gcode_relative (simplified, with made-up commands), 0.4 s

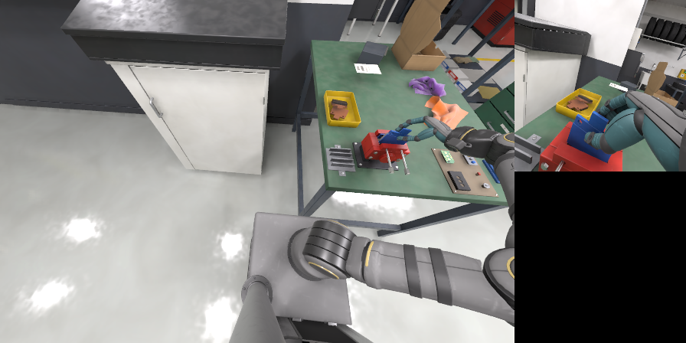R 420 -260 140, 24 52 -82, 97 -6 24, 15, tips 15 26 104, 20 55 106, 5 53 105. Base. Camera 4 164 563, 48 5 -87, 10 -100 0

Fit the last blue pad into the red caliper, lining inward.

G91 G1 X4.2 Y0.1 Z18.4 A3.1 B10.3 C3.5 S15.9
M100 (index) 0.0 -1.0 0.2
